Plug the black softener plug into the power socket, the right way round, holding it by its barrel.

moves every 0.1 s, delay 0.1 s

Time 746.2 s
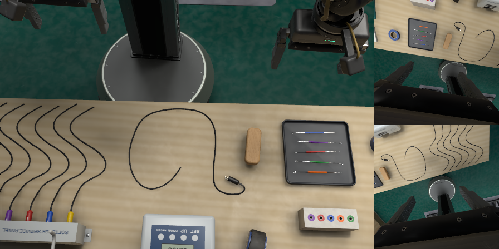C568 R447633350500600500400500509110e403538398 L553646337500600500400500509110e577557393

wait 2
L502499501500499500500
L506498502499498500500
L511496504498497500500
L516495505497495500500
L520494507497494500500e511498517
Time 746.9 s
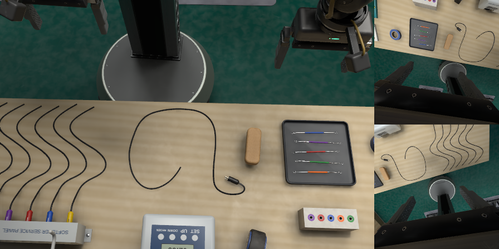C568 R447633350500600500400500509110e403538398 L555645338500600499400500507110e579557395

L523494509497493500500e512497521
L525494511496492500500e514499524
L527494513496490500500e518503527
L529496515496489501500e520506530
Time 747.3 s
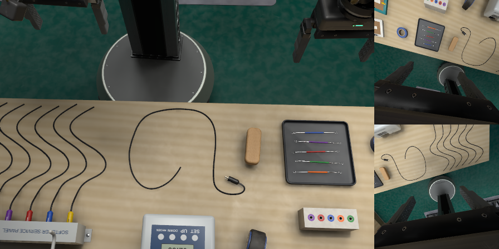C568 R447633350500600500400500509110e403538398 L564643341500600494400500497110e584557403

L529498517495489502500e521508532
L528501519495489503500e523512534
L526504520495489504500e523515534
L524508521496489504500e523520533
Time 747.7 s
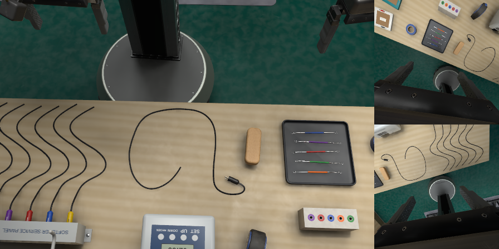C568 R447633350500600500400500509110e403538398 L575642347498599488402496483110e593560415

L520513521496489505500e523524532
L515516519496490506500e523529530
L509520517497491507500e522533527
L502523515497492508500e520537523
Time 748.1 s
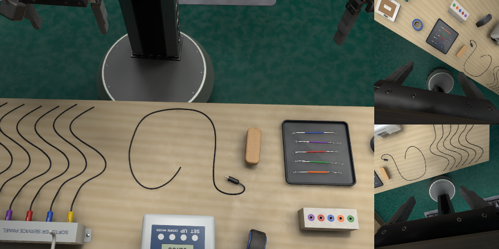C568 R447633350500600500400500509110e403538398 L584646355493598481406488469110e602569428

L496525511497494509500e518540519
L489525507497495509500e516542512
L483526503497497508500e514544506
L476525499497499508500e512544500
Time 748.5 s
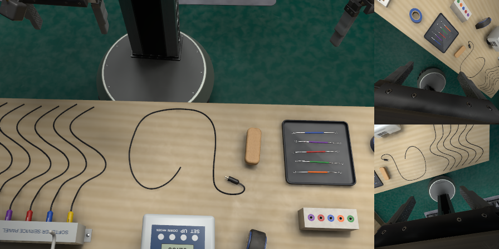C568 R447633351500600500400500509110e403538398 L583656360484596476411475461110e610585436

L470524495497501508500e509543494
L465521492497503508500e505541486
L462517490497504506500e503538481
L459512488497506505500e501534475
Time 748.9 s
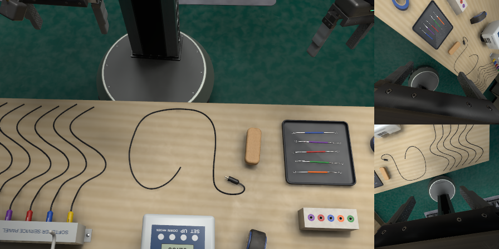C568 R447633350500600500400500509110e403538398 L572665359473592472414464463110e614602434

L457509486497507504500
L457505485496508503500e496526470
Re500500499 L457502486496508502500e494518468
L459498487495508501500e493512467
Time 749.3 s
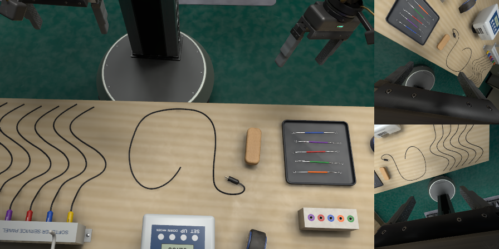C568 R447633350500600500400500509110e403538398 L556669353466589471414458472110e613615423

L459495487495509499500e491507465
L461493488495510498500e489503465
L466491489494509497500e489498467
L470490491494508496500e489494470
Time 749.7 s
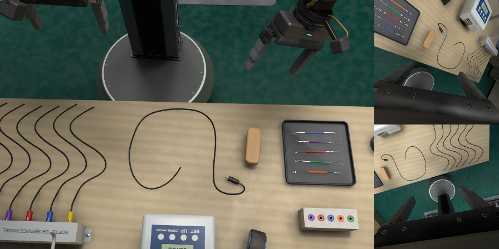C568 R447633350500600500400500509110e403538398 L540668348463588469411457485110e610618410

L474490492494508496500e489492473
L477490493495507496500e488489476
L480490494495506496500e489489478
L483491495495506495500e489488480
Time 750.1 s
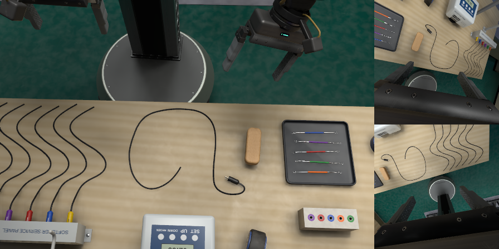C568 R447633350500600500400500509110e403538398 L530664345464587467408461498110e605615399

L486491496496505495500e490488482
L489492497496504496500e490489486
L491493497497503497500e494489490
L493495498497503497500e494489492
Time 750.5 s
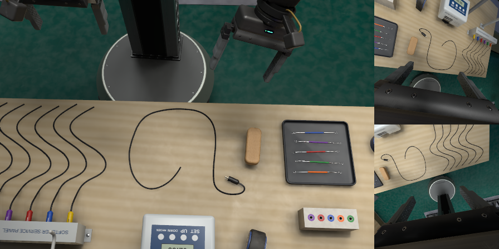C568 R447633350500600500400500509110e403538398 L524661343467587464406467507110e601610392

L495496498498502498500
L497497499
hold
hold
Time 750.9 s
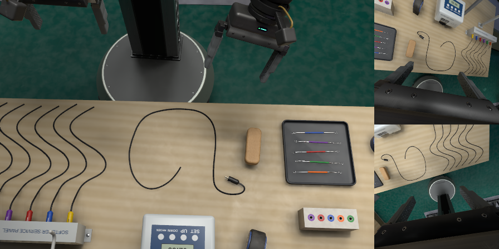C568 R447633350500600500400500509110e403538398 L522659342468587462405470511110e599607389

L497506494498500499500e496499495
L493514486497499497500e491496487
L488524475495498496500e484498478
L484531467494498495500e478504471
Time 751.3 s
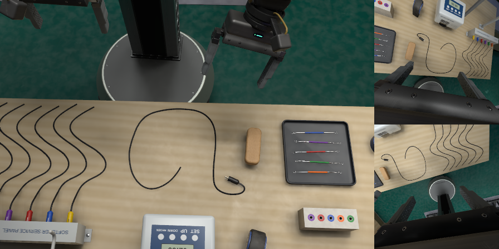C568 R447633351500600500400500509110e403538398 L520663339471587460404472511110e598607387

L483536463493498494500e474513467
L483537463493497494500e471518466
L483538463493497494500e470521468
R500500501 L482537462492497494500e469528471
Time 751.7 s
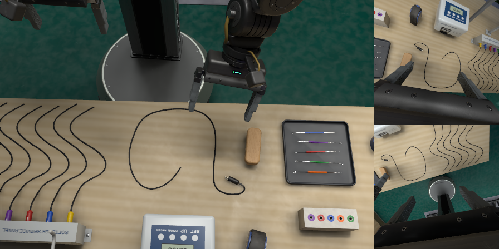C568 R447633350500600500400500509110e403538398 L513677325479585452402481509110e588610375

L482537462492498494500
L482536463492498494500
L483537463493497494500
L482536463492497494500
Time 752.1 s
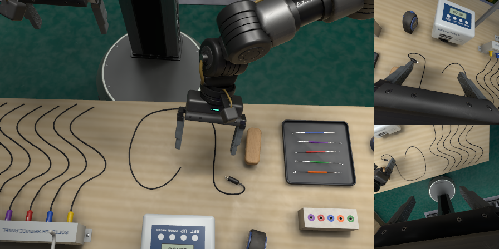C568 R447633350500600500400500509110e403538399 L507691310487581443401490508110e576621365

L482536463492497495500
L483536464492498495500e468526488
L487529470494498496500
L490520479496499496500
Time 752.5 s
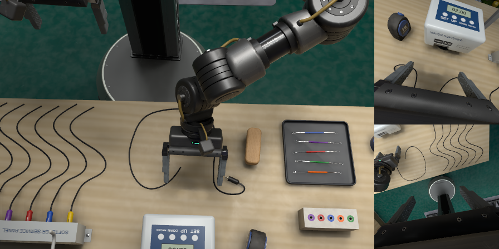C568 R447633350500600500400500509110e403538398 L500706295495576436400498505110e563632358

L494511488497499498500
L496505494
hold
hold
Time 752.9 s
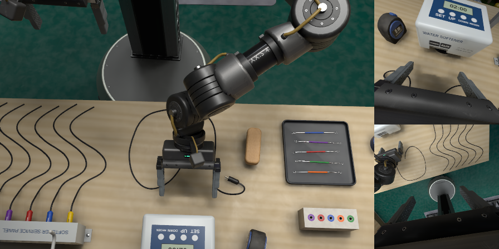C568 R447633350500600500400500509110e403538398 L498710291498574433400500503110e557636356

hold
hold
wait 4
L502499501501506499460
L504497502503513499460
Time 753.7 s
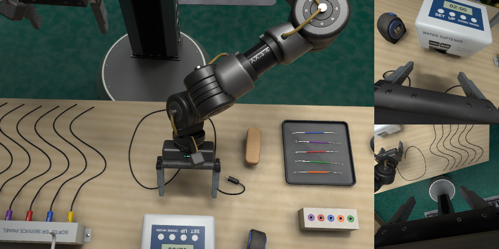C568 R447633350500600500400500509110e403538398 L498710291498574433400500504110e557636356

L508494503505523498460
L511493505507531498460e530480512
L513493506508536497460
L513494507508536497460
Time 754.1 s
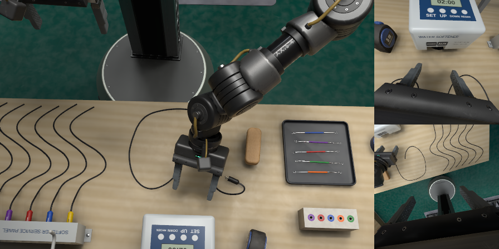C568 R447633351500600500400500509110e403538398 L501708292479579442407502536064e566631360

L513495507508537496460
L514497508507537495460
L515497507506536494472
L515499508505536493500e489481492
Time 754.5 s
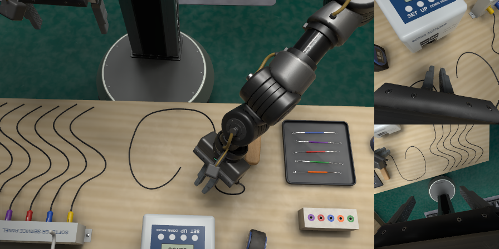C568 R447633350500600500400500509110e403538398 L506706295461585466436501577007e572625362

L516500508504536492500
L516502508503536491500
L517503507503536491500
L518504506502536491500
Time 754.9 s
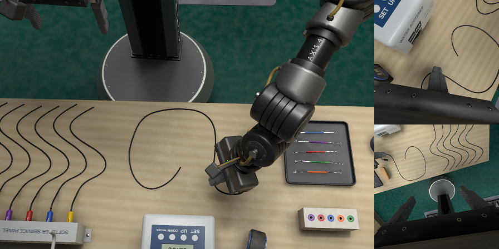C568 R447633351500600500400500509110e403538398 L513707298460591490479502598000e566618358

L519506506500536491500
L518506505499534492500
L515505505499528493500e475499491
Re500499500 L511504503500521494500e481503493
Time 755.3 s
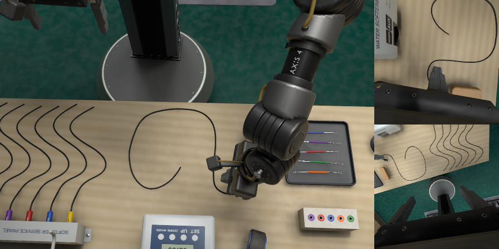C568 R447633350500600500400500509110e403538398 L520709300470595507527501596000e555614353

L506504503500512496500
L504503502500507498500
L501498500
hold
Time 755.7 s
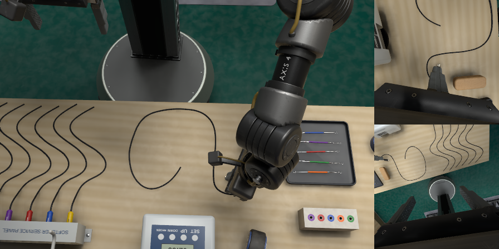C568 R447633350500600500400500509110e403538398 L522710301475596511542500591000e549615351

hold
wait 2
L500506500
L501512500
L501519500
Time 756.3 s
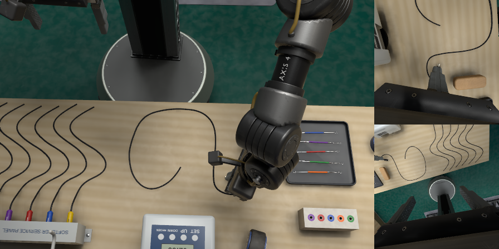C568 R447633350500600500400500509110e403538398 L522711301475596511542500591000e549615351

L502521500500499500500
L502517502
L503510505
L503503508
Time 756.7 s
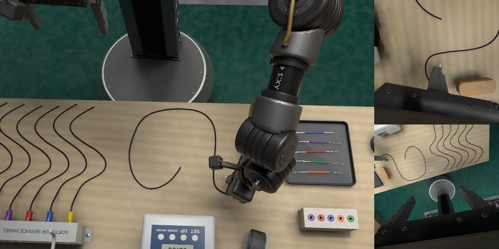C568 R447633350500600500400500509110e403538398 L523718301475596512541500591000e548621351

L505502512
L506502514
L506502513
L504502511
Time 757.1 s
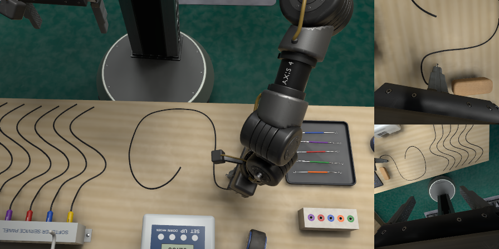C568 R447633351500600500400500509110e403538398 L525718305475596511541500591000e553620352

L503502508
L502502505
hold
hold
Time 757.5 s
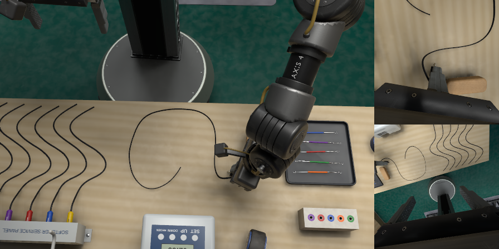C568 R447633351500600500400500509110e403538398 L526718308475596511541500591000e557619354

hold
L501496498500500500530
L504490495
L509488489
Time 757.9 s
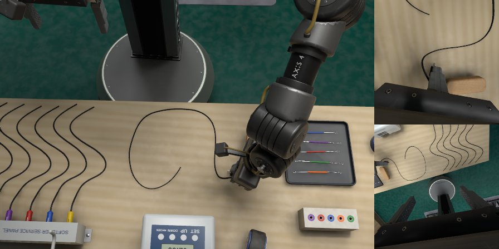C568 R447633351500600500400500509110e403538398 L526718308475596511541500591000e557619354

L512491486
L509495488
L504498494
hold
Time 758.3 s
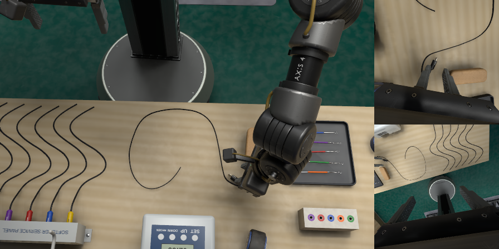C568 R447633351500600500400500509110e403538398 L530715303475596511541500591030e554618353

hold
hold
hold
hold
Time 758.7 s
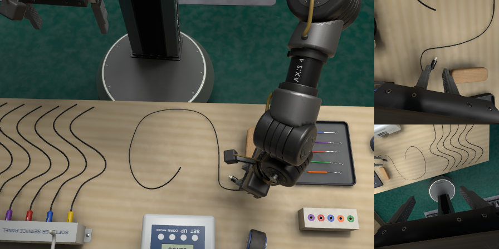C568 R447633351500600500400500509110e403538398 L530715303475596511541500591030e554618353

hold
hold
L500501498500503500493
L500504496500506500500
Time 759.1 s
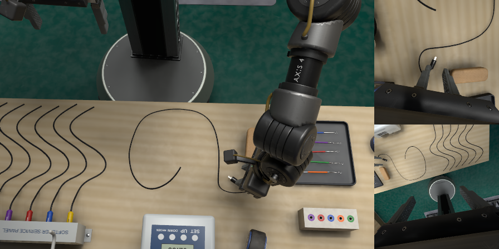C568 R447633350500600500400500509110e403538398 L530715303475596511541500591030e554618353

L500507493501510500500e474513492
L500510491501513500500e466519492
L500512492500512500500e468522493
L500513494500509499500e474518496
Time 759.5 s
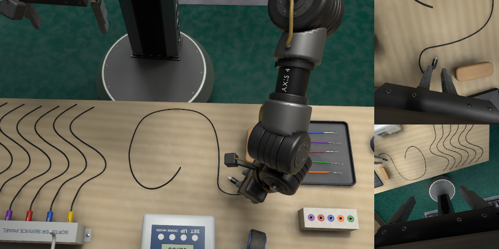C568 R447633351500600500400500509110e403538398 L530717301476596515552500585023e546622350

L500510497500505499500e483513498
L500507499
L500503499
hold
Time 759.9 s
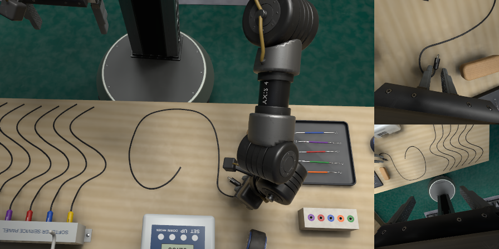C568 R447633350500600500400500509110e403538398 L530721299478596517559499581023e538628349

L500501500
hold
hold
hold
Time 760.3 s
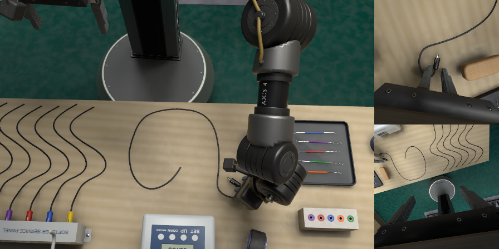C568 R447633350500600500400500509110e403538398 L530722299478596517559499581023e538628349

hold
hold
hold
hold
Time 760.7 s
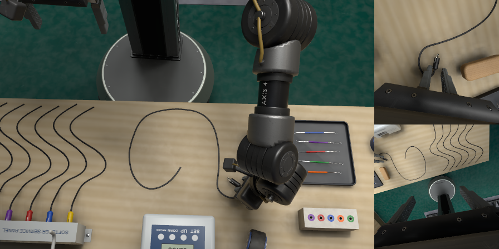C568 R447633350500600500400500509110e403538398 L531722299478596517559499581023e538628349

hold
L498494500
L497489500
L496484501
L496484503
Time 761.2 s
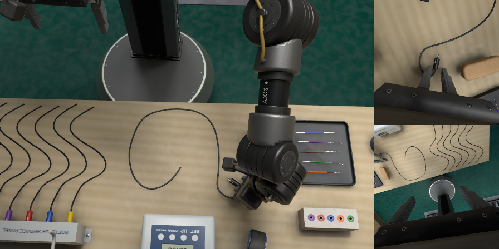C568 R447633350500600500400500509110e403538398 L530720299478596517559499581023e538626349

L496487502
hold
hold
hold
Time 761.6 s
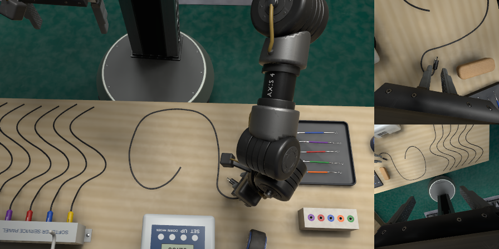C568 R447633351500600500400500509110e403538398 L529715300478596516559499581023e541622349

L500500501
hold
hold
hold
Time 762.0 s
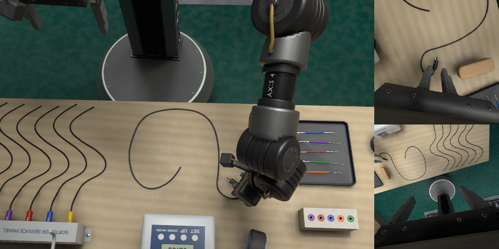C568 R447633350500600500400500509110e403538398 L529715300478596517559499581023e541622349

hold
hold
hold
hold
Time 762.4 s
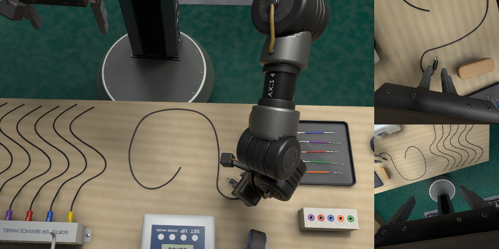C568 R447633350500600500400500509110e403538398 L529715300478596517559499581023e541622349

hold
L497500500500500500477
L495500500
L491500500500499500500
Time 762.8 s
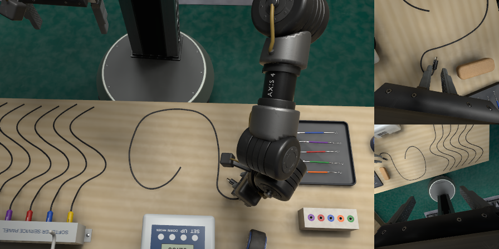C568 R447633350500600500400500509110e403538398 L528715300478596517559499581023e541622349

L489500501499498500500
L490503501
L493506501500499501500
L496509501
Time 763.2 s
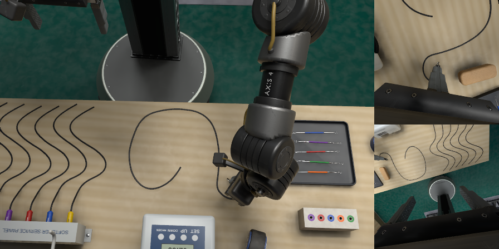C568 R447633350500600500400500509110e403538398 L525715300478596515558500582000e541621349

L499509501
L503506503
L506503507
L508502511
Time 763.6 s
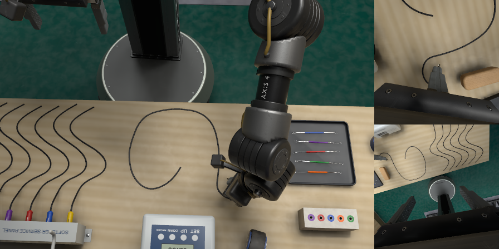C568 R446633350500600500400500509110e403538398 L524718300477596516558500582000e540624349

L508502512
L507502510
L505501507
hold
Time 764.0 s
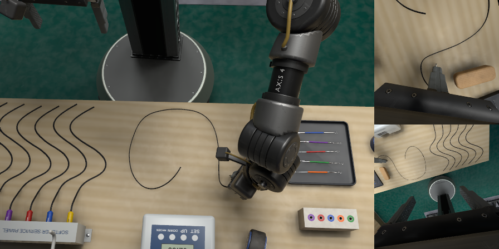C568 R447633351500600500400500509110e403538398 L527718304477596516557500582000e548622351

hold
hold
hold
L501496499500500500521
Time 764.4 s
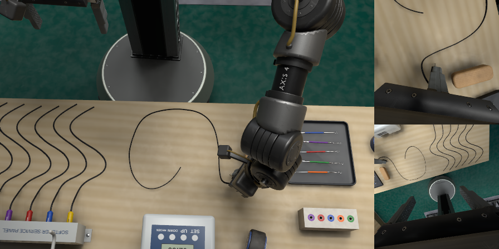C568 R447633351500600500400500509110e403538398 L527718305477596516558500582000e549622351

L502491497
L503489491
L504493487
L503496489
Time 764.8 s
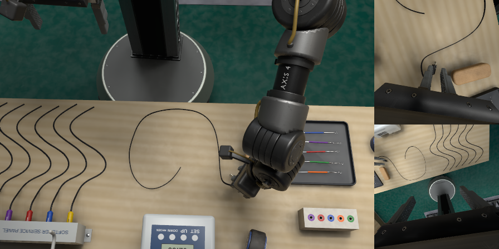C568 R447633350500600500400500509110e403538398 L528716304477596516557500582021e548620351

L501499494
L501499498
L501500500
hold
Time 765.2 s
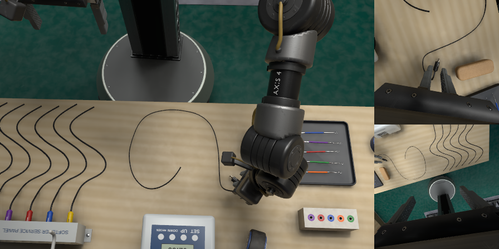C568 R446633350500600500400500509110e403538398 L529715300477596516558500582021e544622350

hold
hold
hold
hold
